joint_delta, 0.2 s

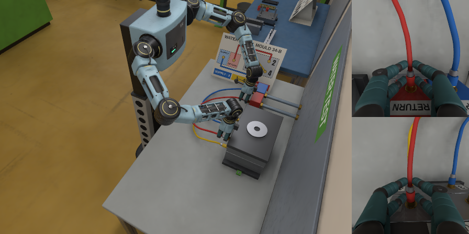R joints 61 38 -81 86 70 -81 -40, 475 -176 956, -5 0 -100, 3 100 0, 5, tips 19 -11 132, 19 10 132, -19 15 131, -19 -14 130. L joints 71 33 -107 76 83 -62 -46, 476 189 892, -6 0 -100, 4 100 0, 5, tips 19 10 132, 19 -11 132, -19 -13 130, -19 15 130. Torso joints 864. Base. Camera 611 -926 1981, -31 56 -77, 88 47 -1

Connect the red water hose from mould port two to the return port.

R504488502476499505487495t500534476i500455459m500456465r500543466 L500489505477504502487495t500465475i500546460m500544465r500456466 B500500500
